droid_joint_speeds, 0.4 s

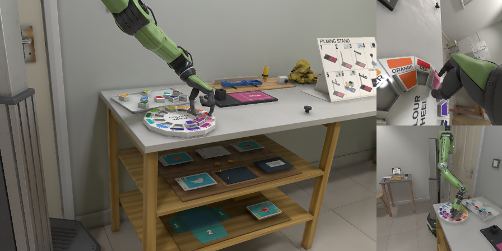R joints -3 40 54 -69 75, 223 -622 49, -41 -3 -91, 4 -100 1, 27, tips 15 18 124, 16 76 125, 6 44 73, -10 40 65. Torso joints 888. Base. Camera -992 -649 488, 92 6 -38, 9 -99 6

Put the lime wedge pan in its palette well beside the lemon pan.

[0.00, -0.03, 0.43, -0.12, -0.26, 0.71, 0.000, 0.000, 0.000, 0.000, 0.000, 0.000, 0.000, 0.000, 0.000, 0.000, 0.000, 0.003, 0.000, 0.000, 0.000, 0.000]
